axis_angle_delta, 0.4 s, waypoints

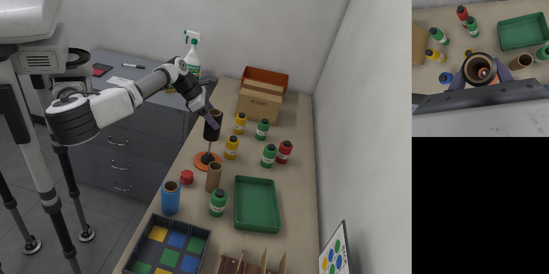R 686 -156 197, 62 -22 -75, -33 -94 1, 58. Base. Camera 366 -893 742, 29 74 -61, 95 -29 11

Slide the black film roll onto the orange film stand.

position: 0.0 -0.1 -7.1; gripper: 5.2
base: 0.0 0.0 0.0
